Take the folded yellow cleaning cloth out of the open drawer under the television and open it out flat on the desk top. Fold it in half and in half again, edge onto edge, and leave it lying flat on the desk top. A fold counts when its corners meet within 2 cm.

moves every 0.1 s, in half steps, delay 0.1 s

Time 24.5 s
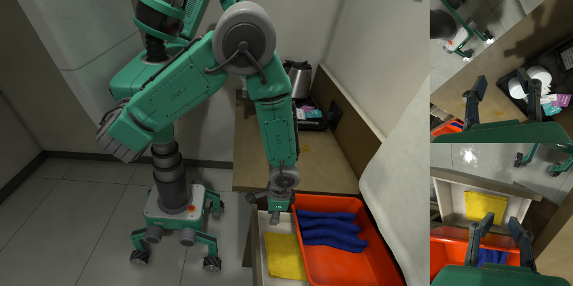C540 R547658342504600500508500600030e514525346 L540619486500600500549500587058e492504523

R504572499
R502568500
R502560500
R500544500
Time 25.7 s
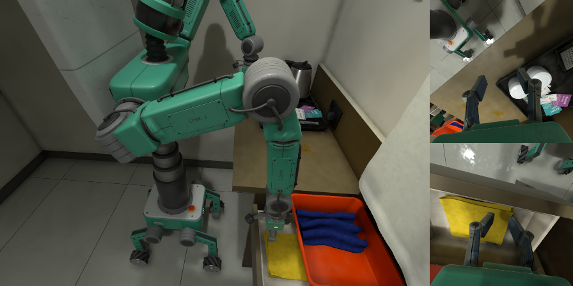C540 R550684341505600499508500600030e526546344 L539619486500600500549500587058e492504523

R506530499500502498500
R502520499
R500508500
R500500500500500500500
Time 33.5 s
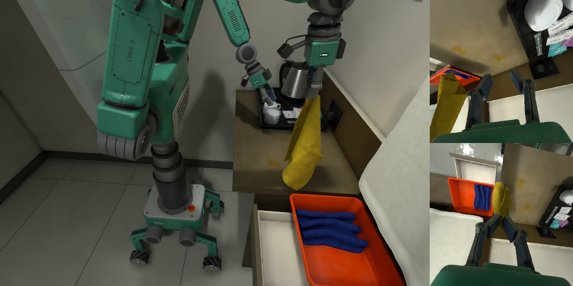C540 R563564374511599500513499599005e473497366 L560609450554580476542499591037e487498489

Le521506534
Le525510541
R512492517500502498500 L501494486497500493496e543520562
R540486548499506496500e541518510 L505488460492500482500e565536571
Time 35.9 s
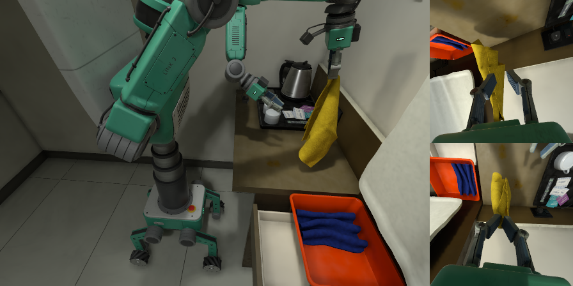C540 R588562401521598499524496597005e496511373 L562604427580550466539500592023e511512500

hold
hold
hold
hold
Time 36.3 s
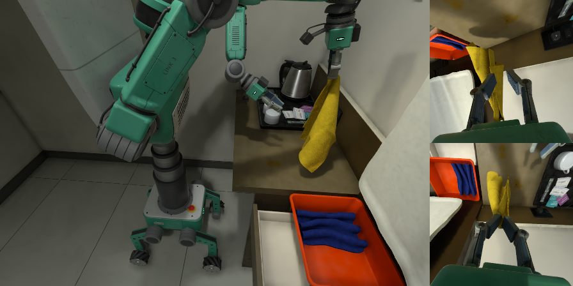C540 R588562401521598499524496597005e496511373 L562604427580550466539500592023e511512500

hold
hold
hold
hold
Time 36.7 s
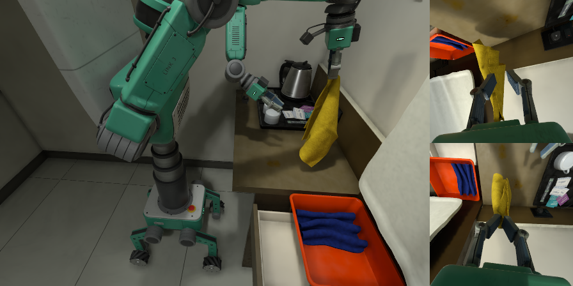C540 R588562401521598499524496597005e496511373 L562604427580550466539500592023e511512500

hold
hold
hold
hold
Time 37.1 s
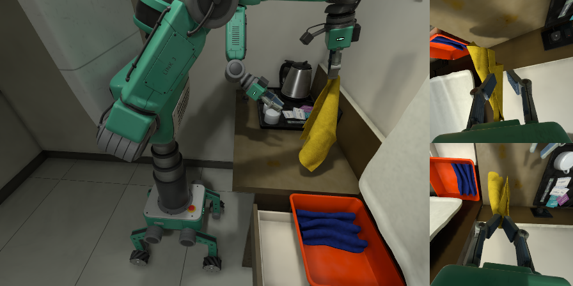C540 R588562401521598499524496597005e496511373 L562604427580550466539500592023e511512500

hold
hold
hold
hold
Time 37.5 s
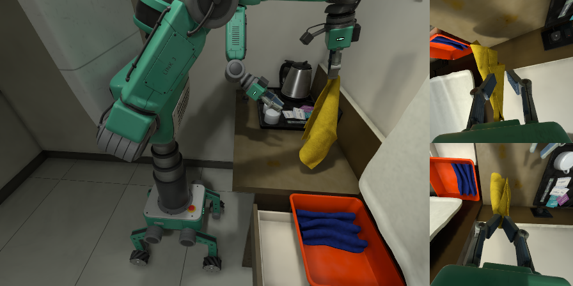C540 R588562401521598499524496597005e496511373 L562604427580550466539500592023e511512500

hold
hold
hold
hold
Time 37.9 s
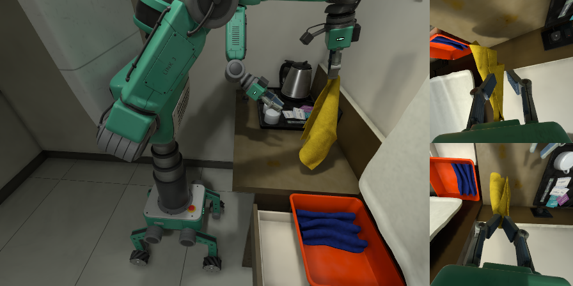C540 R588562401521598499524496597005e496511373 L562604427580550466539500592023e511512500

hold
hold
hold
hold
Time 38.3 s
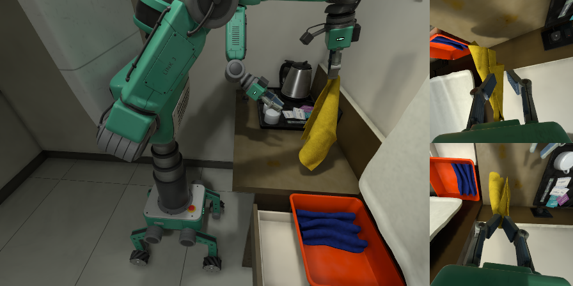C540 R588562401521598499524496597005e496511373 L562604427580550466539500592023e511512500

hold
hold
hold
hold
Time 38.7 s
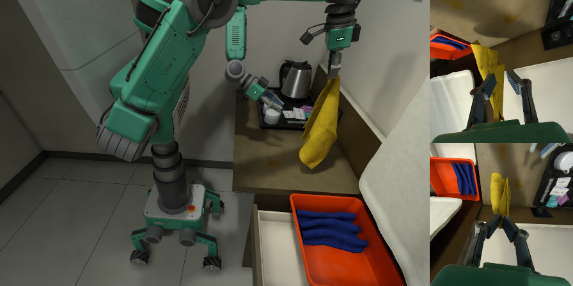C540 R588562401521598499524496597005e496511373 L562604427580550466539500592023e511512500

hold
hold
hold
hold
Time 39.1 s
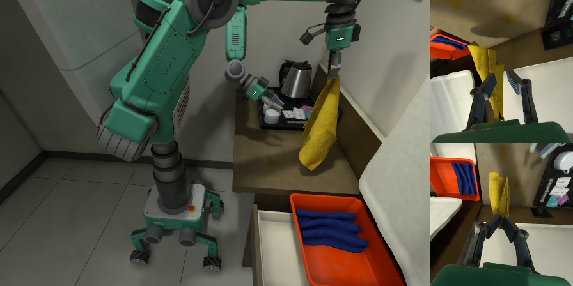C540 R588562401521598499524496597005e496511373 L562604427580550466539500592023e511512500

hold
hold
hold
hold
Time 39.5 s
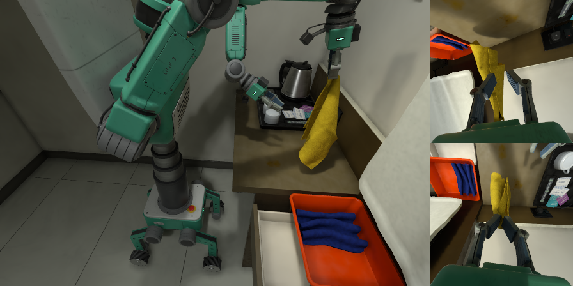C540 R588562401521598499524496597005e496511373 L562604427580550466539500592023e511512500

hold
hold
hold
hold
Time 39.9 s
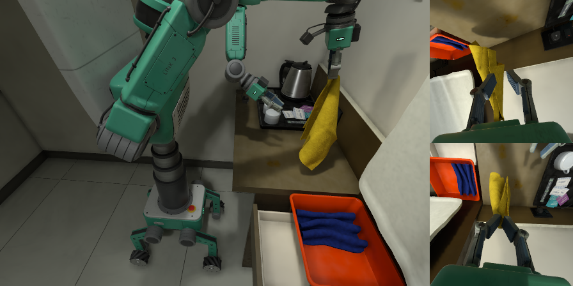C540 R588562401521598499524496597005e496511373 L562604427580550466539500592023e511512500

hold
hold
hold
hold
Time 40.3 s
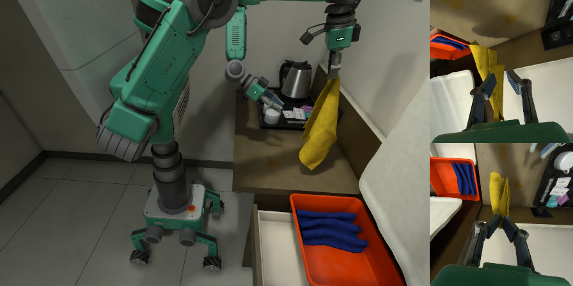C540 R588562401521598499524496597005e496511373 L562604427580550466539500592023e511512500

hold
L503490495499500498500
L511478488497500493500
L522462478496500489500
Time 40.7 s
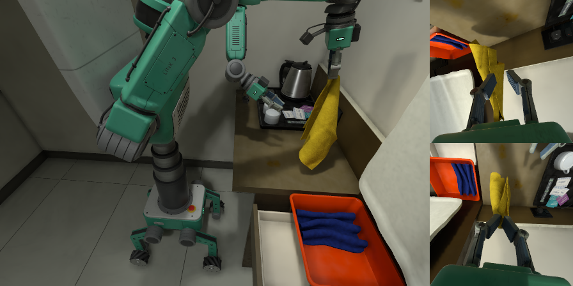C540 R588562402521598499524496597005e496511373 L563603427580549466539501592023e511512500

L530450470495500485508
L537440464492500480500
L540436462491500479500
L539436464491500479500
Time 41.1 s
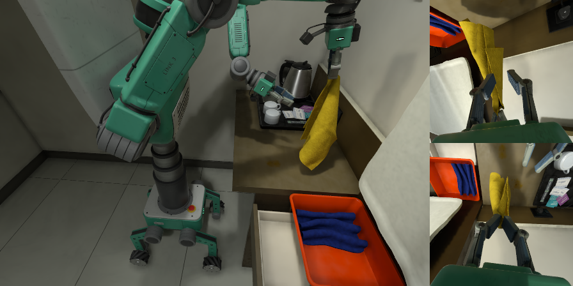C540 R588562401521598499524496597005e496511373 L570593421586537464539500592030e510511497

L535440467492500482500e507506489
L525456473495500485500e508506492
L514472483496500491500
L506484491
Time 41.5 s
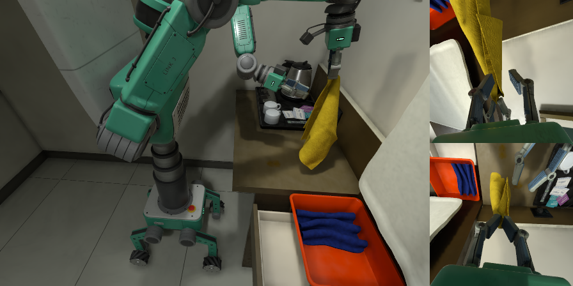C540 R588562401521598499524496597005e496511373 L577582415589526463538500592031e510511495

L499492498499500498500
L498496500500500498500
hold
R498496500500502500500
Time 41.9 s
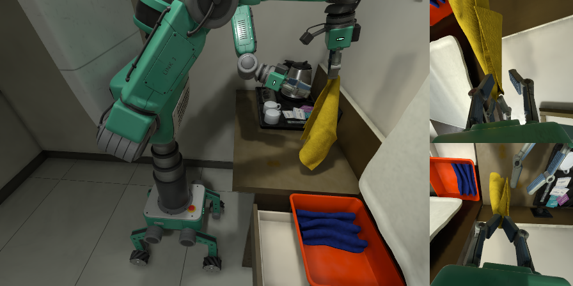C540 R588562401521598499524496597005e496511373 L578581414590524463538500592031e510511494

L503498495
L511498490
L524498485
L531498481
